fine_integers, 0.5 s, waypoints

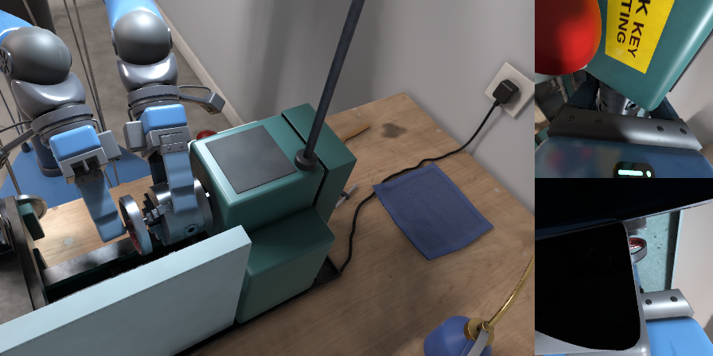R 745 -10 199, 82 6 -57, 58 -1 82, 10. L 744 77 199, 82 -14 -56, 57 0 82, 81. Camera 1053 -46 682, -48 41 -78, 50 85 14
74537,-967,19902,16400,16789,9090,989,74415,7730,19919,16556,15421,7229,8129

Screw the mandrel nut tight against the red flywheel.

74793,-963,19992,19522,20214,6665,8,74444,7709,19876,16651,15368,7268,7175
